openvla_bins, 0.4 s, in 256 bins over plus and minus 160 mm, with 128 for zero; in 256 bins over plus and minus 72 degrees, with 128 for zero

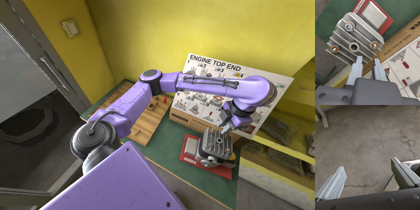R 83 944 517, -61 79 8, -68 -57 47, 94. L 277 96 489, 1 64 77, -13 -76 64, 23. Base. Head 48 50. Camera 1489, 0 -64 -77

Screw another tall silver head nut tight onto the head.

128 128 128 128 128 128 255 49 93 157 128 113 110 62 128 128 128 128 128
